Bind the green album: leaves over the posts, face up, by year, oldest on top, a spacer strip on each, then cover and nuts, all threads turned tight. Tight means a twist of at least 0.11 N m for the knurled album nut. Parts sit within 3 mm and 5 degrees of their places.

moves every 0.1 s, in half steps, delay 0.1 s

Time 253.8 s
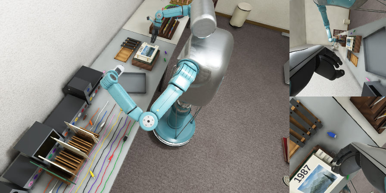C556 R529749564468557424528582550012t515534624i523560625m506561626e607680574 L463703427461572557435521427015t515468624i523438625m507438625e514694339

R500488504
R500492500
hold
hold
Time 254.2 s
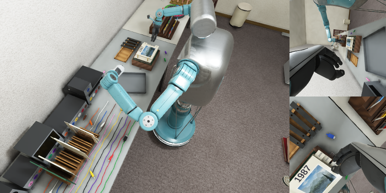C556 R530747566468557424528582550012t515534624i524561625m507561626e608679574 L463703427461572557435521427015t515468624i523438625m507438625e514694339

hold
R501498502500496500500t500494500i500506500m500506499
R502494504503492501500t500492500i500508500m500508499
R502492508506486506500m500507500
R503492510507480510500i500503500
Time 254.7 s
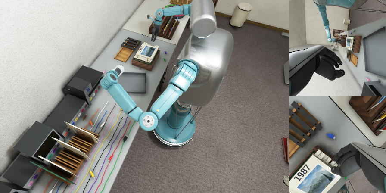C556 R530746566470558424526582551020t515530624i524565625m507565625e607679574 L463703427461572557435521427015t515468624i523438625m507438625e514694339

R505496513510474510500
R504500516511468512500
R504504516512466514500
R507506517513466516500
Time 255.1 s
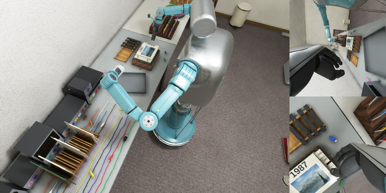C556 R531745568480561423509579560027t515526624i524568625m507568625e609678574 L463703427461572557435521427015t515468624i523438625m507438625e514694339

R507508517513464516500
R507508517512464514500e507494501
R504508516512466514500
R504508516513466516500
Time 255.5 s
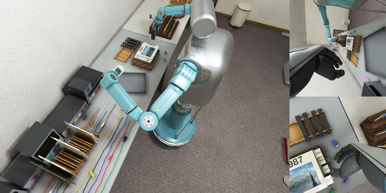C556 R533747572493566426484573567027t515526624i524568625m507568625e610678575 L464703427461572557435521427015t515468624i523438625m507438625e514694339

R506510515513466516500
R508508514512466514500
R506508515514466513500
R506508515515466515500
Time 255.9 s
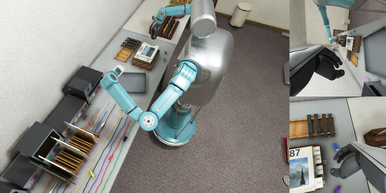C556 R535749575504573432459564566027t515526624i524568625m507568625e612679575 L464703427461572557435521427015t515468624i523438625m507438625e514694339

R508508514513466516500
R508508514512464514500
R506508515512464514500
R508508514512466514500
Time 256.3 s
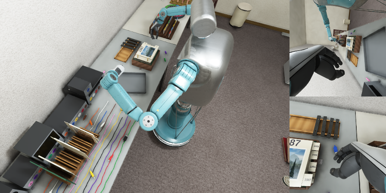C556 R537751579512580442437552558027t515526624i524568625m507568625e614679575 L464703427461572557435521427015t515468624i523438625m507438625e514694339

R508508514512466514500
R508508514513466516500
R508510514513466516500
R508508514512464514500
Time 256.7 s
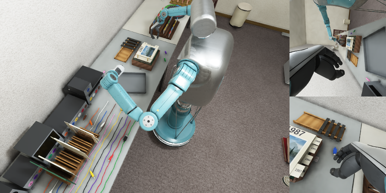C556 R538753583517587453419539544027t515526624i524568625m507568625e616680574 L463703427461572557435521427015t515468624i523438625m507438625e514694339

R509508513512464514500
R509508513513466516500
R510510515514466513500
R509508516514464513500
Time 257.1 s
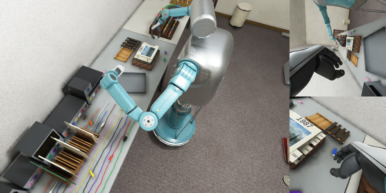C556 R540755586517593466407526524027t515526624i524568625m507568625e618681574 L463703427461572557435521427015t515468624i523438625m507438625e514694339

R509510513512464514500
R509510513513466516500
R509510513513466516500e504500500
R510508515512464514500
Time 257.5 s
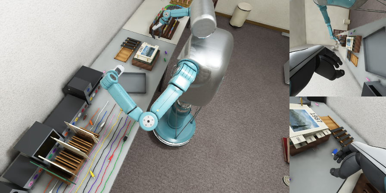C556 R542757590514597480401515501027t515526624i524568625m507568625e620683574 L463703427461572557435521427015t515468624i523438625m507438625e514694339

R509508516512464514500
R509510513512466514500
R509510513512468514500
R509508513511470512500
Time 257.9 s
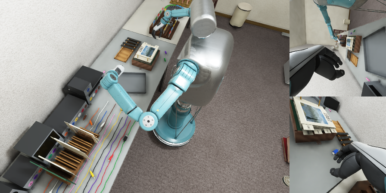C556 R544759593507599492403505477027t515526624i524568625m507568625e620684573 L463703427461572557435521427015t515468624i523438625m507438625e514694339

R507506510510476510500
R506504506508482507500
hold
R501502502
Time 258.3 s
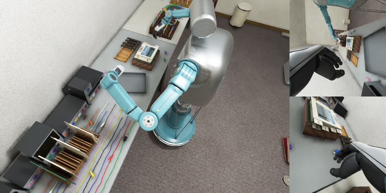C556 R545761596501600500408500460027t515526624i524568625m507568625e620685573 L463703427461572557435521427015t515468624i523438625m507438625e514694339

hold
hold
hold
B499497506
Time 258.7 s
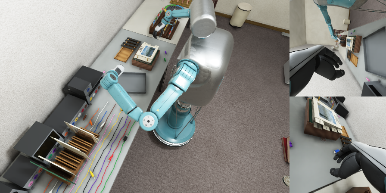C556 R545761596500600500409500459027t515526624i524568625m507568625e620685573 L463703427461572557435521427015t515468624i523438625m507438625e514694339

B497492516
B496485528
B494479538
B493473547
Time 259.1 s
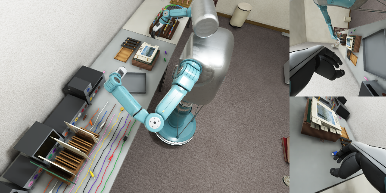C556 R539761596500600500412501453027t515526624i524568625m507568625e616685576 L468703422457572554439521424015t515468624i523438625m507438625e521694338

B492469556
B491465564
R500500500 B490462569
B490459573
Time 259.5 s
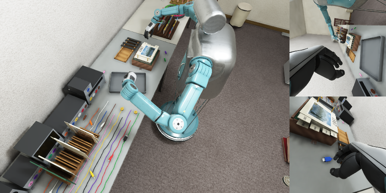C556 R521761593501600500422501438027t515526624i524568625m507568625e602685588 L482703410448572546454521414015t515468624i523438625m507438625e548694336

B490458575
B490458576
B490458575
B490460572
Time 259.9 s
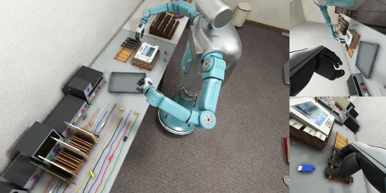C556 R499761586501600500438501421027t515526624i524568625m507568625e579685599 L504703399439572532475521405015t515468624i523438625m507438625e585694342

B490462568
B491466562
B492470555
B494475546
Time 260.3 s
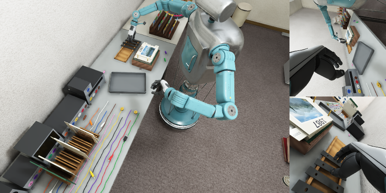C556 R482761576500600500455500411027t515526624i524568625m507568625e557685605 L525703393433572519495521402015t515468624i523438625m507438625e617694355

B495480536
B496486525
B497492514
hold
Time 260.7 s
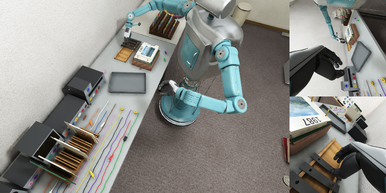C556 R474761569500600500465501406027t515526624i524568625m507568625e544685606 L536703392432572512505521402015t515468624i523438625m507438625e632694365

hold
hold
hold
hold
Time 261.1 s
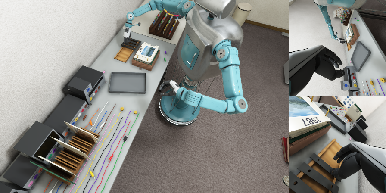C556 R474761569500600500465501406027t515526624i524568625m507568625e543685606 L536704392432572512505521402015t515468624i523438625m507438625e634694365

R502510499
R503522496
R503532496500502500500
R504538498
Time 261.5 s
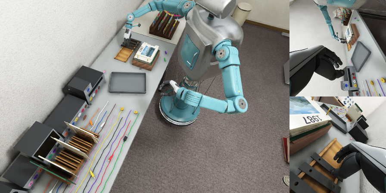C556 R474764569500600500465500406027t515526624i524568625m507568625e543686606 L536703392432572512505521402015t515468624i523438625m507438625e634694365

R502536499
R500530500
R500522500
R500516500
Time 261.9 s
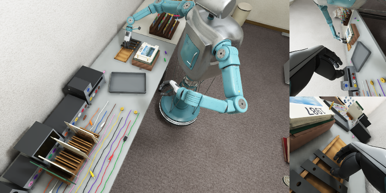C556 R475771569500600500464500407027t515526624i524568625m507568625e542690604 L536703392432572512505521402015t515468624i523438625m507438625e634694366

hold
hold
hold
R500500500t500504500i500495500m500495500
hold
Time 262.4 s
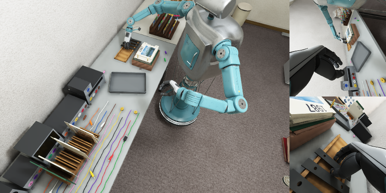C556 R475772569500600500464500407027t515526624i524568625m507568625e542691603 L536703392432572512505521402015t515468624i523438625m507438625e634694366

Ri500495500m500495500
Rt500503500i500495500m500495500
Rt500498500i500499500m500494500
Rt501503499i499499499m500499499
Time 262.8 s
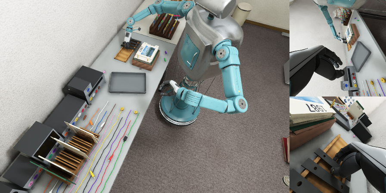C556 R475772569500600500464500407019t515528624i524563626m507563626e542691603 L536703392432572512505521402015t515468624i523438625m507438625e634694366

Rt501508498i499498499m499498498
Rt501513497i499496499m499498498
Rt501510498
Ri499494499m500496499
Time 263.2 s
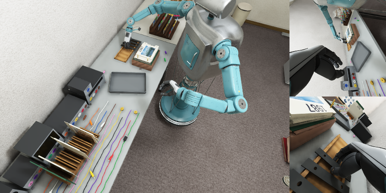C556 R475772569500600500464500407018t515530624i524563625m506563625e542691603 L536703392432572512505521402015t515468624i523438625m507438625e634694366

Ri499494498m500495498
Rt500509498
hold
R502494499
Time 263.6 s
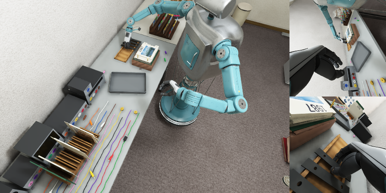C556 R475772569500600500464500407018t515529624i523562625m506562625e542691603 L536703392432572512505521402015t515468624i523438625m507438625e634694366

R501482497
R505462493
R509442484
R518426470498500501500
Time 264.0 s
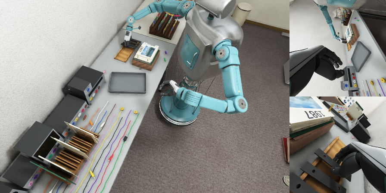C556 R476767567500600501464501407018t514529624i523562625m506562625e543689605 L536703392432572512505521402015t515468624i523438625m507438625e634694366

R526416456
R535420442
R543434432500502500500
R548450420
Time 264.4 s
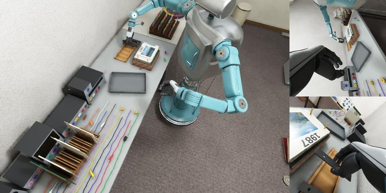C556 R482750557499600500464500407017t514529624i523562625m506562625e547681611 L536703392432572512505521402015t515468624i523438625m507438625e634694366

R552462411
R556470406e491490496
R558474405497502499500
R557478403
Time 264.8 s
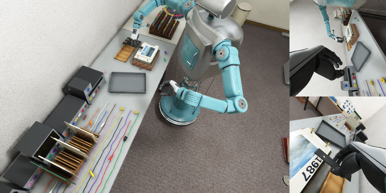C556 R493742538499600500463500407017t514529624i523562625m506562625e548677612 L536704392432572512505521402015t515468624i523438625m507438625e634694366

R560486404
R553494412
R544502426499502498500
R532510446
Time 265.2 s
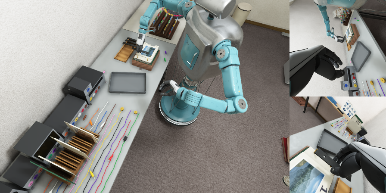C556 R504740519499600500462500407017t514529624i523562625m506562625e543680607 L536703392432572512505521402015t515468624i523438625m507438625e634694365

R520512466
R511510483
R503506494
hold
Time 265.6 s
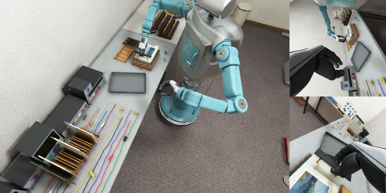C556 R508742512500600500462500408017t514529624i523562625m506562625e539683603 L536703392432572512505521402015t515468624i523438625m507438625e634694365

hold
hold
R501506502
R501512502502500499500
R501514502503500496500
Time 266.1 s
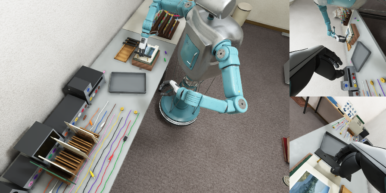C556 R508743513500600500462500408017t514529624i523562625m506562625e539684603 L536703392432572512505521402015t515468624i523438625m507438625e634694365

R503512501i500496499m500497499
R502512499
R500510500
R500512500
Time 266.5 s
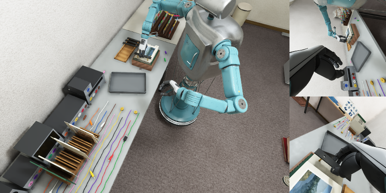C556 R509746513501600501462501408018t514530624i524562625m506563625e539685603 L536703392432572512505521402015t515468624i523438625m507438625e634694365

R500514500
R501512502
R499510503
R500506500
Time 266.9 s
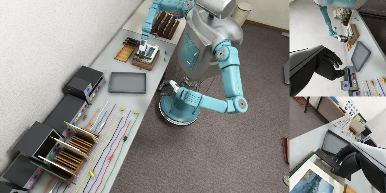C556 R509748513502600501462501408018t514530624i524562625m506563625e539686602 L536703392432572512505521402015t515468624i523438625m507438625e634694365

R500504496
R501502497
R501502502500502500500
hold
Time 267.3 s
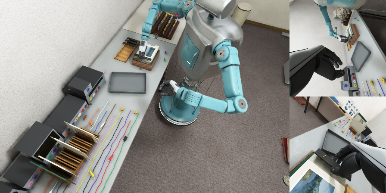C556 R509749512501600501461501408018t514530624i524562625m506563625e539686602 L536703392432572512505521402015t515468624i523438625m507438625e634694365

R497502499
hold
R500502500
hold
hold
